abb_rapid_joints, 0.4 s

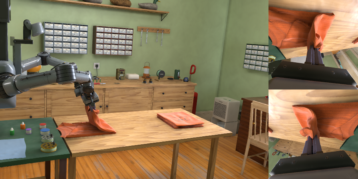R joints 112 37 -113 104 -44 7 66, 564 -75 179, 30 44 -84, -94 -1 -34, 7. L joints 109 39 -109 104 -48 6 65, 563 82 179, 31 -43 -85, 94 1 34, 4. Torso joints 338. Base. Camera 48 -1767 692, 43 88 -20, 90 -42 7
T_ROB_R: MoveAbsJ [112.1,37.0,-113.4,104.0,-44.2,7.2,66.2], vmax, fine, tool0;
T_ROB_R: g_MoveTo 7.4;
T_ROB_L: MoveAbsJ [109.3,38.8,-109.2,104.3,-47.8,5.6,65.2], vmax, fine, tool0;
T_ROB_L: g_MoveTo 3.8;
Set_torso [337.8];
Set_base [0.0,0.0,0.0];

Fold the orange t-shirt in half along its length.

T_ROB_R: g_MoveTo 6.7;
T_ROB_L: MoveAbsJ [109.3,38.8,-109.2,104.3,-47.8,5.7,65.2], vmax, fine, tool0;
T_ROB_L: g_MoveTo 5.8;
Set_base [0.9,0.0,0.0];
